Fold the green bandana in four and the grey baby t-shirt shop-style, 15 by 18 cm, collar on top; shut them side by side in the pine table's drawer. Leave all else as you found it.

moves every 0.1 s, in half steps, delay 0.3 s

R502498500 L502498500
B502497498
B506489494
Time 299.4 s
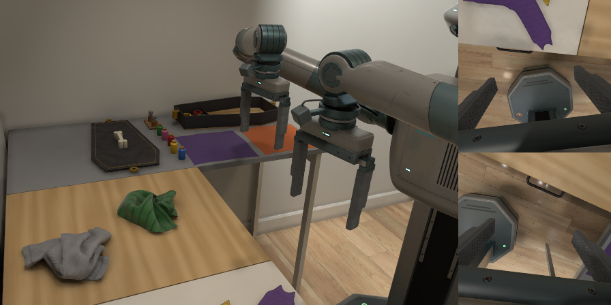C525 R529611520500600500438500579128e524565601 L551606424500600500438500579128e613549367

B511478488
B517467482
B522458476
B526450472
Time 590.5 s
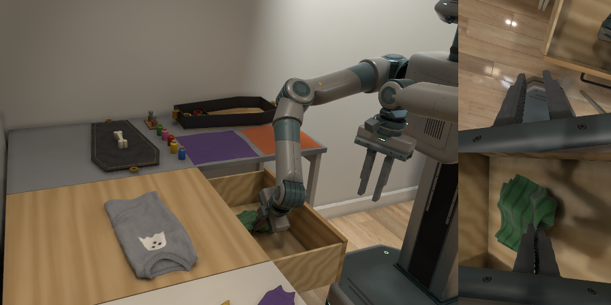C525 R533697541474579556532562428003e559597574 L597632485492600497425496566028e656556422

hold
R501498503500500500519
hold
hold
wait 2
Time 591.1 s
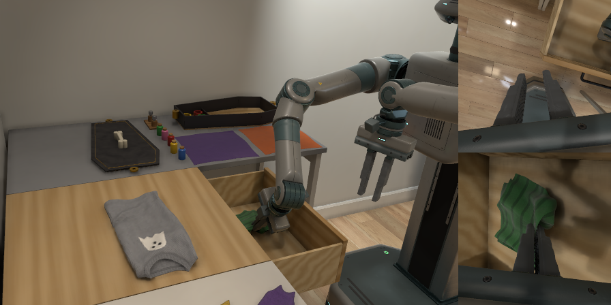C525 R533698541474579556532562428022e559597574 L597632485492600497425496566028e656556422

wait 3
R504492495
R506484487498502499500
R511474478
R514464471495502496500
R516456471489500494500
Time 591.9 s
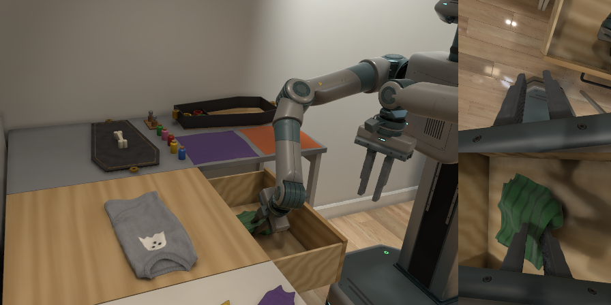C525 R534696540475579556532562428022e559596573 L597632485492600497425496566028e656556422

R513450473482500490500
R511446478475500487500
R510446482471500486500
R509444486469500486500
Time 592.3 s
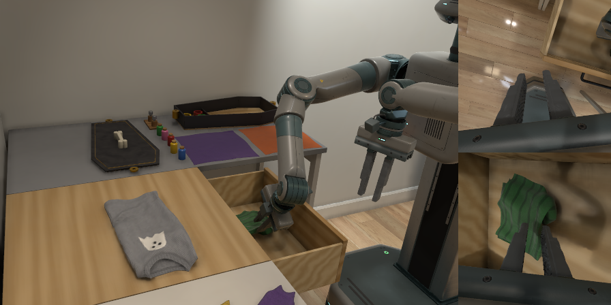C525 R536690535478583551533556424022e559592574 L597632485492600497425496566028e656556422

R508442490468500487500
R504442495471500486500
R502442501471500486500
R497444508471500486500
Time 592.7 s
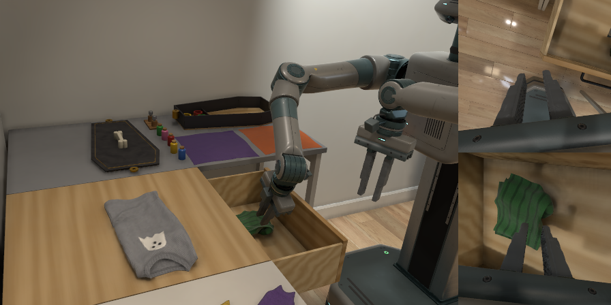C525 R537683533483591539537542417022e553584584 L597632485492600497425496566028e656556422

R496444513473502487500
R494446519474502489500
R492450523476500490500
R492458523478500491500
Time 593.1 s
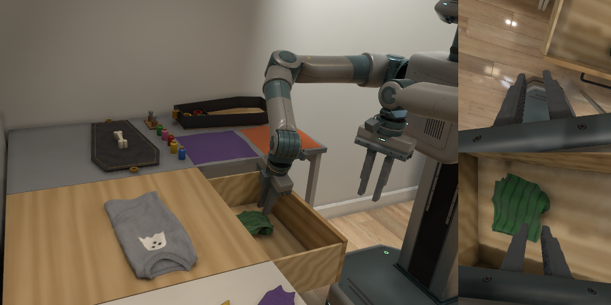C525 R537674533490597524539526412022e549577597 L597632485492600497425496566028e656556422

R493466521484500492500
R496480513489500494500
hold
R501496503
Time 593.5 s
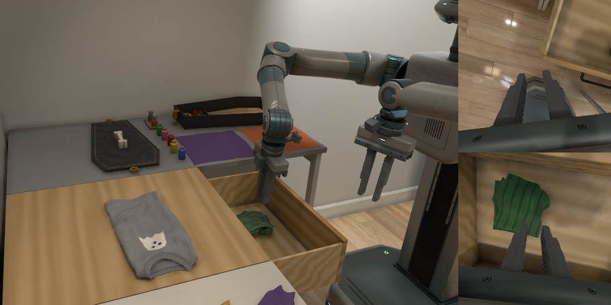C525 R535666537495599511540512409022e546574610 L597632485492600497425496566028e656556422

R501498503
hold
hold
R498488499500500500524 L491500514498502499518
R496476499499500497500 L483502526497506501500
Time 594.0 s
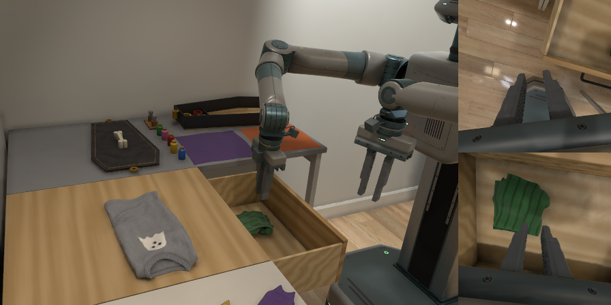C525 R535666537496599510540510409022e546574612 L597632485492600497425496566028e656556422

R494460492 L469504544497514501500
R491450489497500495500 L458506558497518501500
R491444482497500495500 L451508566497522503500e421494548
R492444479496502494500 L446510569495524503500
R495448477496500494500 L446512568495524503500
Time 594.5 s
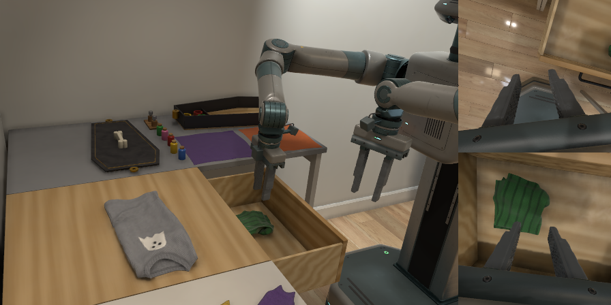C525 R534662537497600509540509409046e546572612 L593633489491600496428496569046e649556426

R496452473496500494500 L446514568495524503500
R497458470497500495500 L444516568497520501500
R498464468497500495500 L444516568499518502500
R501468466497500495500 L444518568500514500500e430510559
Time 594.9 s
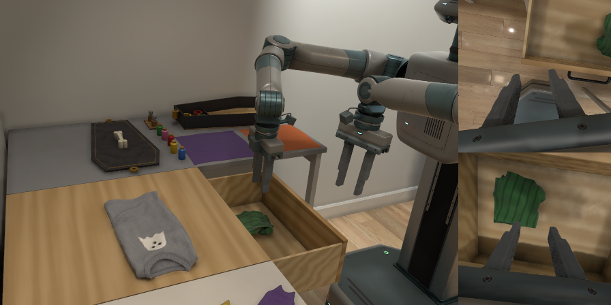C525 R533653533501600507540506409046e546569610 L584635501490599495439498579046e636555434

R503474465497498495500 L445520566500514500500
R505476460497498495500 L443520565498514499500
R507480454497496495500 L443522563498514499500
R511482449497496495500 L443524563500514500500
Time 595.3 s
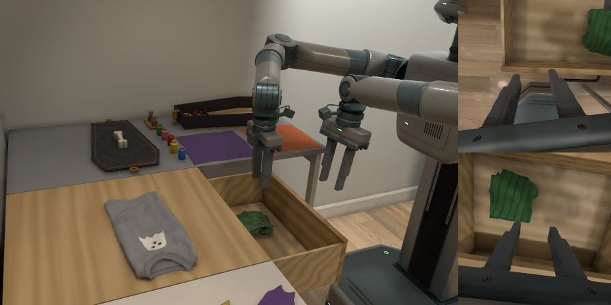C525 R532648528504600506541504409046e547568606 L576638510490599495445499584046e625556443

R514486446497496495500 L445524560500512500500
R512490451 L451520551500512500500
R511494459499498497500 L462516540
R508496475 L477510526500506500500
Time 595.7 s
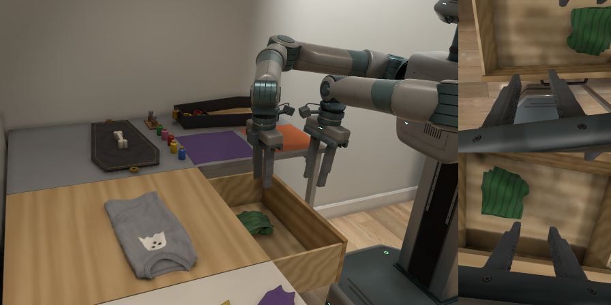C525 R533645520506600505542501409046e549568599 L567642520490599495452500588046e615559453

hold
hold
hold
L501498503
